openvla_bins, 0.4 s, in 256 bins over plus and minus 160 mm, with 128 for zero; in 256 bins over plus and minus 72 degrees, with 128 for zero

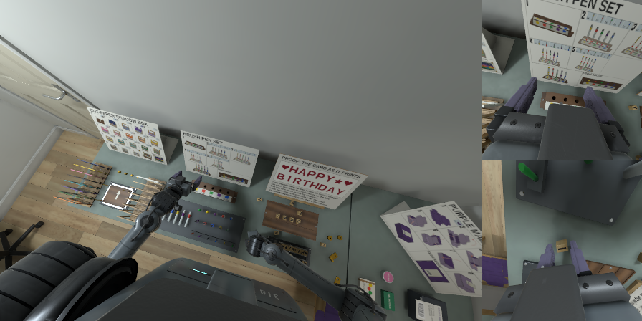R 67 424 873, 1 31 95, -18 -93 31, 33. L -250 79 791, 18 -38 91, 96 25 -8, 94. Base. Camera 1005, 0 -31 -95

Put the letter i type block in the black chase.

127 133 142 128 127 127 90 128 128 128 128 128 128 255 128 128 128
